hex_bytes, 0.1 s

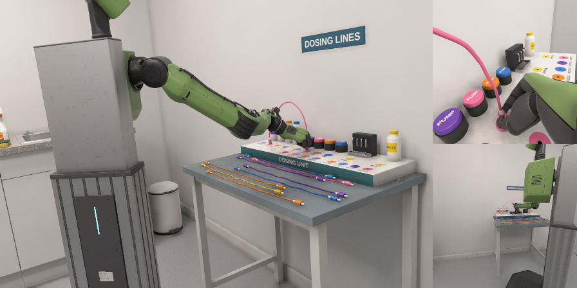R 359 347 1543, 44 75 50, 75 0 -66, 0, tips 15 36 124, 16 59 125, 7 44 63, -11 43 56. Base. Camera 1220, -2 19 98, 100 9 0

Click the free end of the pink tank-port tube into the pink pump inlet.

800800800800800800FFE800800800800800800800800800800800800800800800
